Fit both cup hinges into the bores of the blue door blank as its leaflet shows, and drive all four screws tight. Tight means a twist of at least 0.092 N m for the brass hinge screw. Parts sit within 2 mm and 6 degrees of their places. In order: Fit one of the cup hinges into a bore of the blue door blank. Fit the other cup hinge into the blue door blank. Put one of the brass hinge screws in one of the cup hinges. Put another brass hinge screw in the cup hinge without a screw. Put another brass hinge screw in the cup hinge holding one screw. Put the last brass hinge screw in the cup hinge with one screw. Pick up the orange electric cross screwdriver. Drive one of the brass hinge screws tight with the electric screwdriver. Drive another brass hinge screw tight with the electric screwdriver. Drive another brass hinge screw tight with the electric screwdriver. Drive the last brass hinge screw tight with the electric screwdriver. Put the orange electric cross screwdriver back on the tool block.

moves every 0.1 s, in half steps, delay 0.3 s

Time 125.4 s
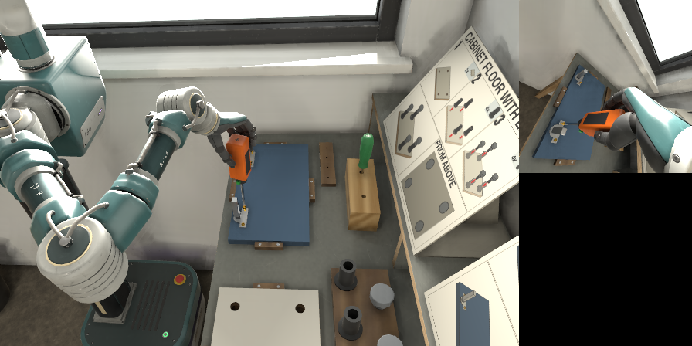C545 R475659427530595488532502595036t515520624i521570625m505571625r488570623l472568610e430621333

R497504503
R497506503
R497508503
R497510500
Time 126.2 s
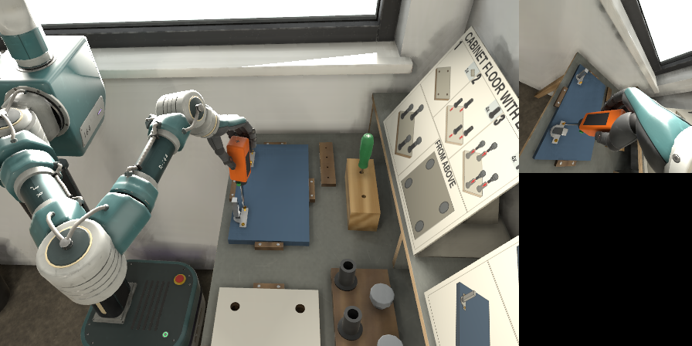C545 R475660427531594488532502595036t513520624i521570625m505571625r488571623l472568610e429622333

R497512500t503541485i500480494m500489496r501493498
hold
hold
hold
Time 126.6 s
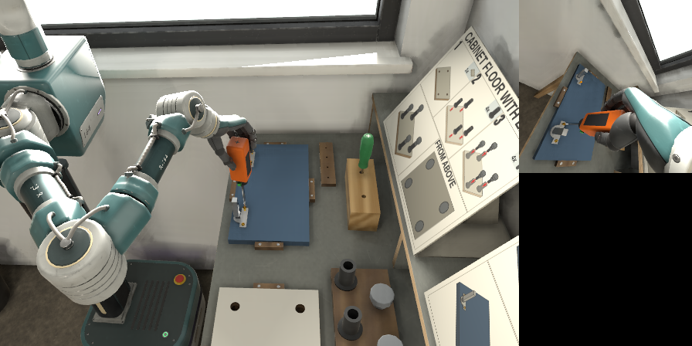C545 R475661427530594488532502595036t513519624i521569625m505570624r487570622l472568610e429623333

R497510500t505541485r500494499
R497512500
R497514500
R497514500
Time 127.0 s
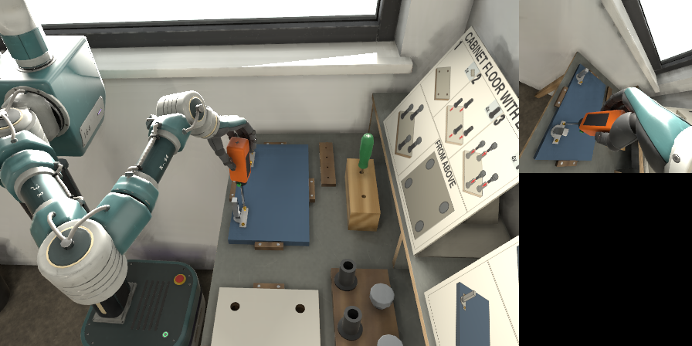C545 R475661427530595488532502595036t513519624i522569625m504571624r487571621l472568610e429623333

R497516500
hold
R497516500t506541485r501493499
R498516499
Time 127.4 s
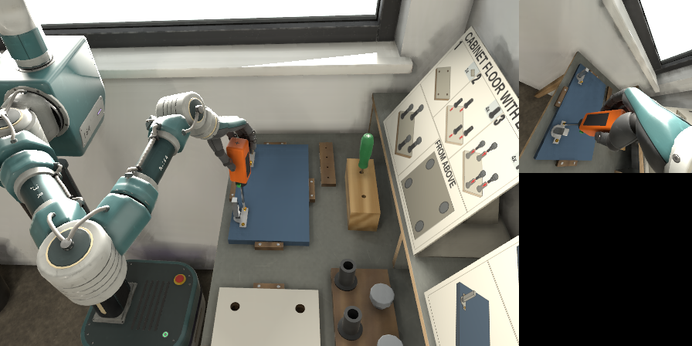C545 R475661427530594488532502595036t513519624i522569625m504571624r487571622l472568610e429623333

R497516500
hold
R497516500
R497516500
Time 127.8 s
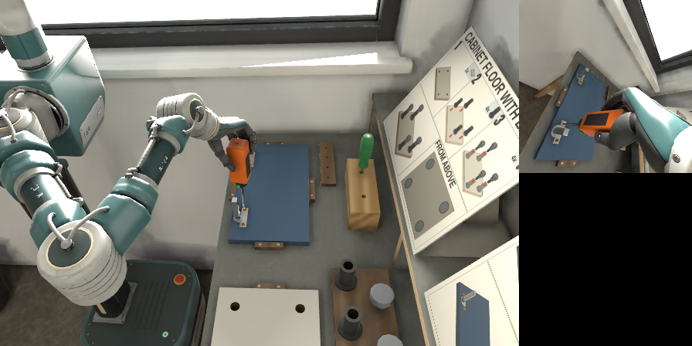C545 R475662427530594488532502595036t514519624i522569625m505570624r487571622l472568610e429623333

R497516500
hold
Rt506541484i498480494
hold
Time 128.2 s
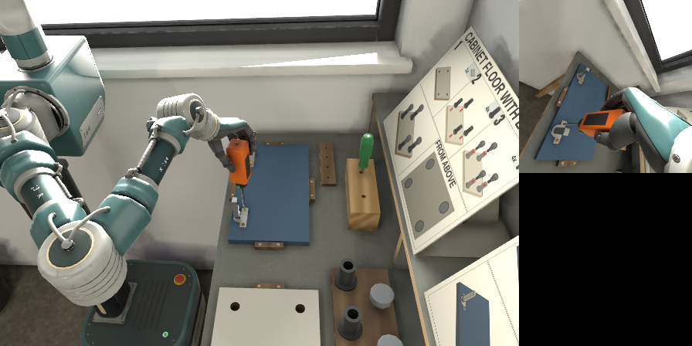C545 R475662427530594487532502595036t515519624i522569625m505570624r488571622l472568610e429623333

R497514500
hold
hold
hold
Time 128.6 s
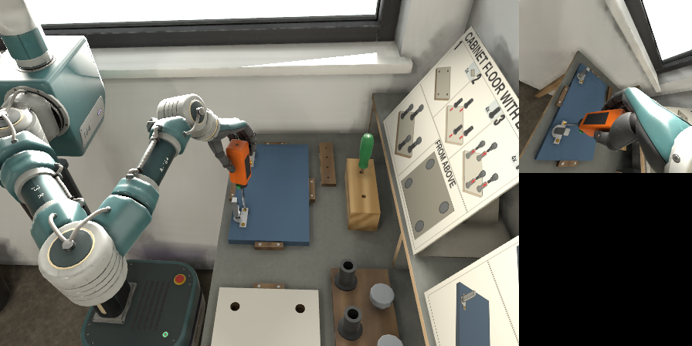C545 R475663427530594487532502595036t516520624i521570625m504571624r487570622l472568610e429624333

R497508500
Rt502540485i499478493r500494498
hold
hold
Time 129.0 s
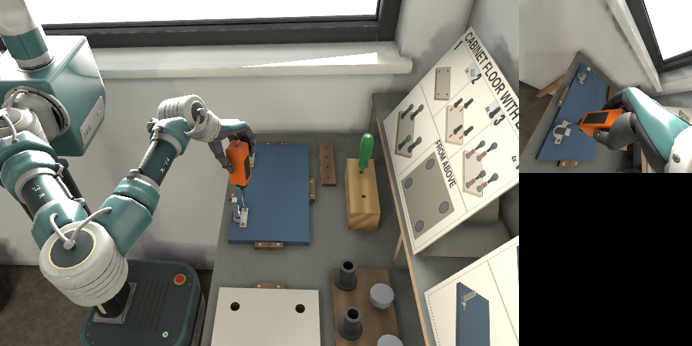C545 R475663427530595487532503595036t518520624i521571625m504571625r488570622l472568610e429624333

hold
hold
hold
hold
hold
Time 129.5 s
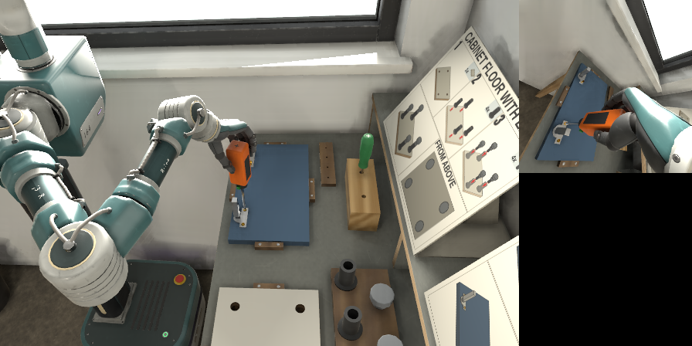C545 R475663427530595487532502595036t517520624i520571625m504571625r487570621l472568610e429624333

hold
Rt510542485i499481495r501493499
hold
Rt513543485i499483495
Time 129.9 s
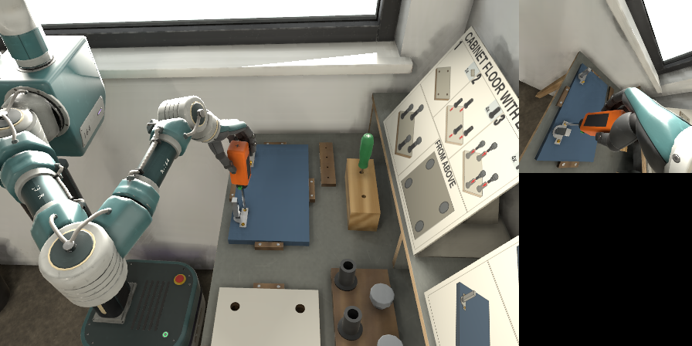C545 R475664427530595488531502595036t511519624i521569624m505571624r487572622l472568610e429624333

hold
Rt514543484
R498500499
R498496499499502502500
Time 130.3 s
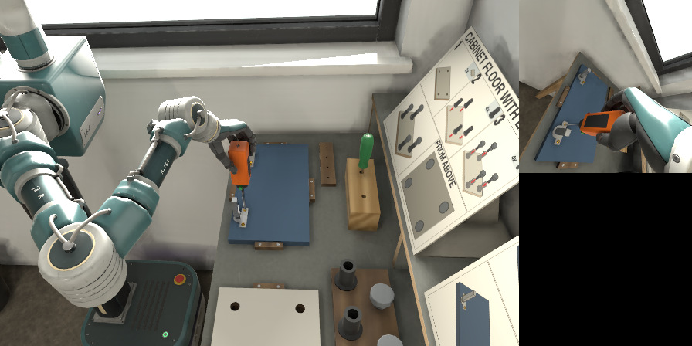C545 R475664427530595488531502595036t510519624i521568625m505571624r487573622l472568610e429624333

R498492499500492500500
R496490499498480499500t510542484i499480494r500493498
R494490500498474499500
R496490502501472498500t504539485i500477493
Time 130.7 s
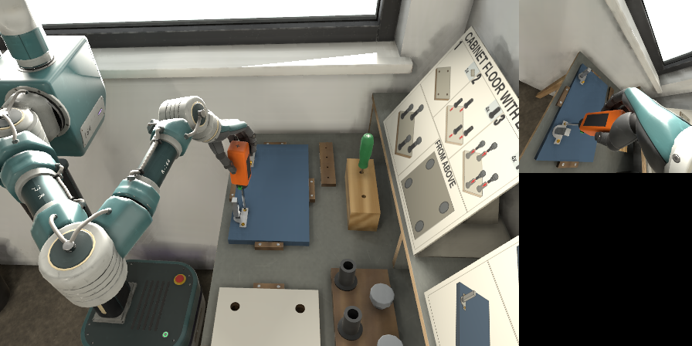C545 R475663427530595488531502595036t513519625i521569625m505571624r487572622l472568610e429624333

R497490500501472498500
R497492500501472498500t499538485i500475492m500489496r501496500
R497498500500472500500
R498498499500472500500
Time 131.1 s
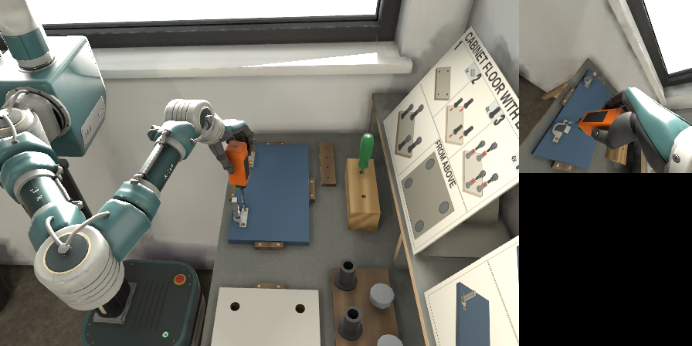C545 R475663426531595493513503599035t522521624i521572626m504570625r487568621l472568610e427624332

R498498499500472500500t497539485r500495499
R496498499500472500500e502498501
R496498499500480500500
R497496500500488500500t497539485r501494499
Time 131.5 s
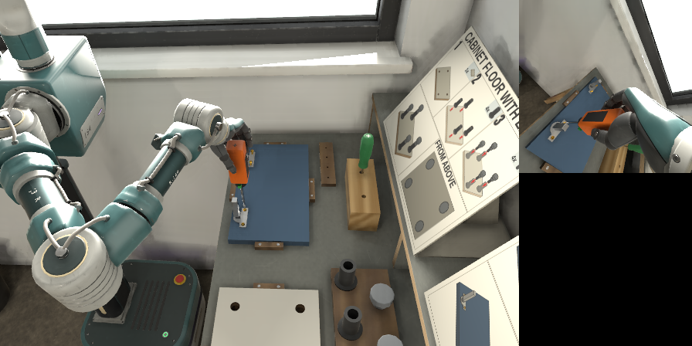C545 R475662426532595500492503600035t522521624i522572626m504570625r488568622l472568610e427625332

R499496502500494500500
Rt496539485
hold
hold
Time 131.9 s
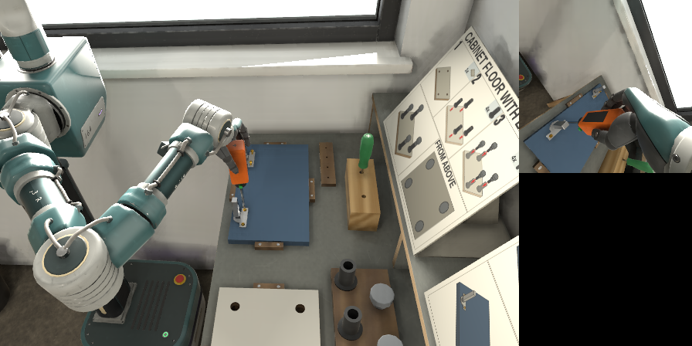C545 R475662426532595505477502597035t521521624i522572626m504570625r487568622l472568610e427625332

R502482504
R504468511500502500500t496539485r501492498
R505468536500508500500
R503478566500514500500
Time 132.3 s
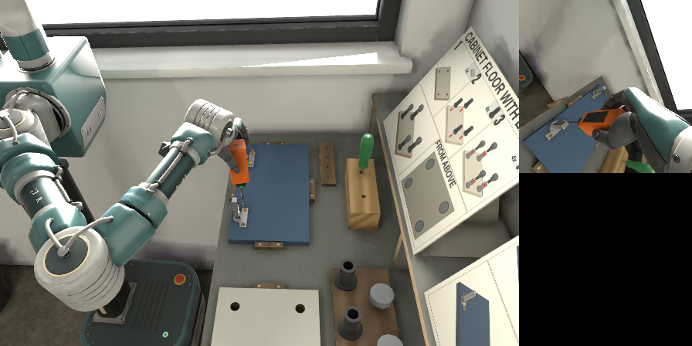C545 R475662426532595505476502597035t520521624i522572626m504571625r487569622l472568610e428625332

R505486589498518499500
R503492600498520499500
R502494605501520498500t496539485i499477492e560476571
R500496603501520498500e558478580
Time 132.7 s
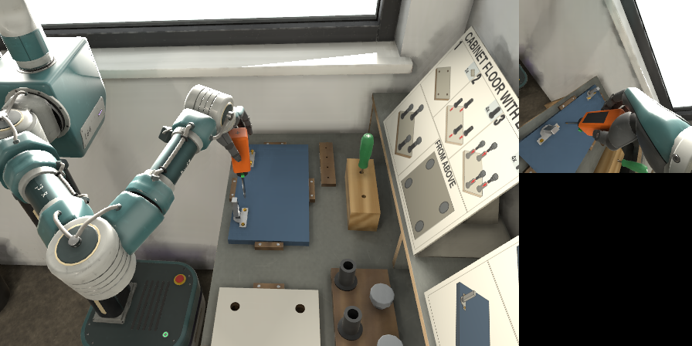C545 R476657432532595504481502598035t519521624i522571625m504570625r488569622l472568610e433622336

R501496594500518497500e551484579
R500496582501518498500e540488569
R500498567501514498500
R499504552501510498500
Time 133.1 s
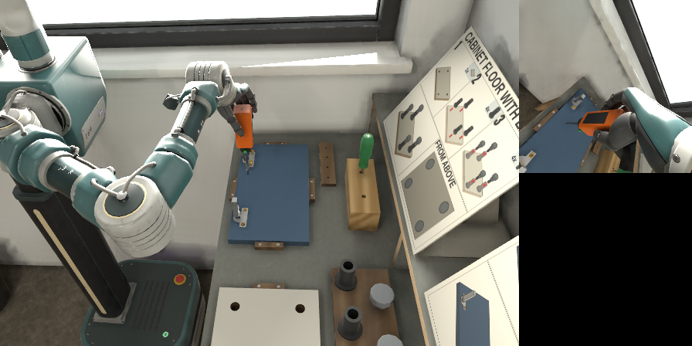C545 R478656453532595499496503600036t517520624i522571625m504570625r488569623l472568610e447618352

R499510531500506500500
R497514513
R497510503
hold
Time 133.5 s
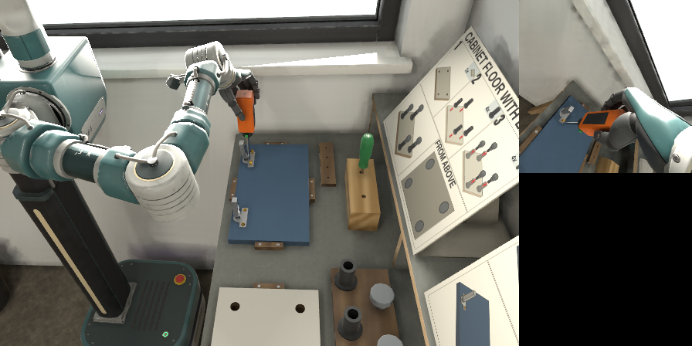C545 R478656468532595496506502600036t516520624i522570625m504570625r488570623l472568610e454616365

hold
hold
hold
hold
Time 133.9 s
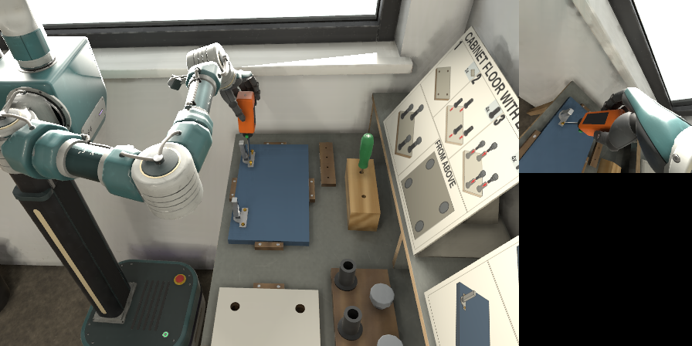C545 R479658469532595495507502600036t516520624i522570625m504570625r488570623l472568610e455617367

hold
R497500503
R499504504
R499504504
R497504503
R497504503
R499504502
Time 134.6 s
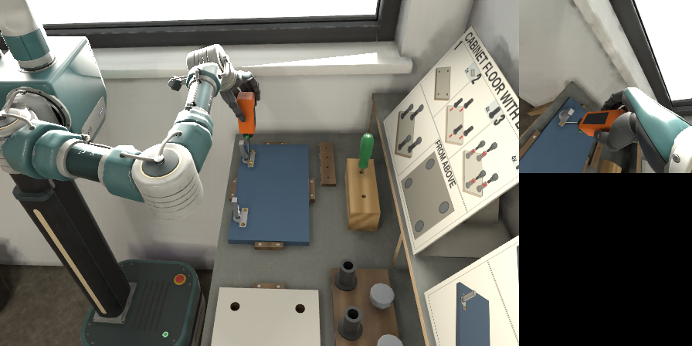C545 R479659469532595496507502600036t516520624i522570625m504570625r488570623l472568610e455617367

R499504502
R499506502
R497506503
R497508503
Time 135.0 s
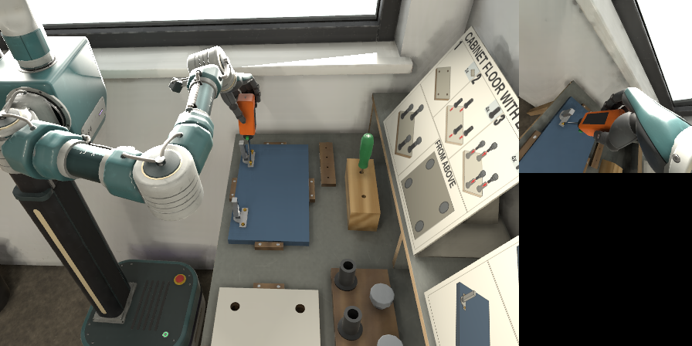C545 R479660469532595496507502600036t516520624i522570625m504570625r488570623l472568610e455618367

R499510502
R497510500
R497510500i499480494r501490497
hold
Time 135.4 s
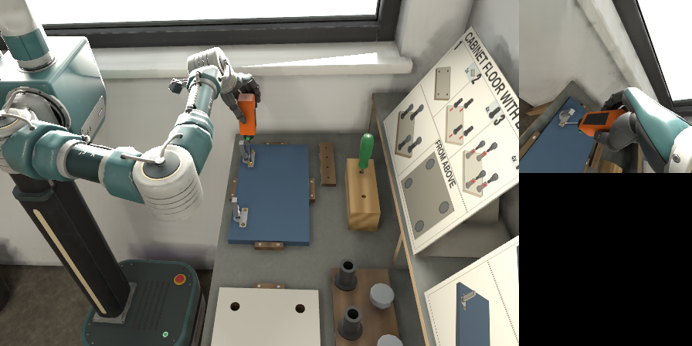C545 R479661470532595496507502600036t514519624i522570625m504570625r487570623l472568610e455619367

hold
R499510502
R497512500t502541485r501491497
R497514500
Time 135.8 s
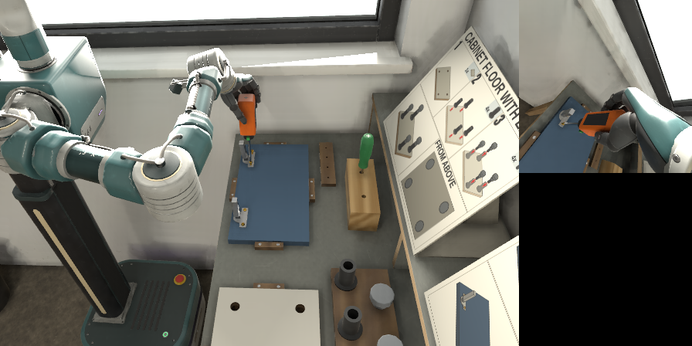C545 R479661470532595496507502600036t514519624i522570625m504570625r487570622l472568610e455619367

R497514500
R499516502r501492498
R499516502
hold
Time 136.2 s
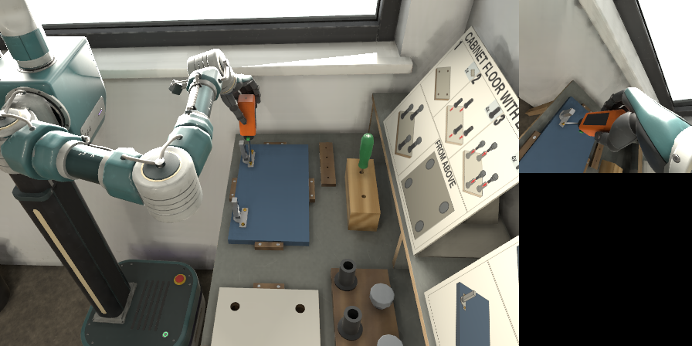C545 R479661470532595496507502600036t514519624i522570625m504570625r487570622l472568610e455619367

R497516500t504540485r501492498
R497516500
R497516500
R499516502
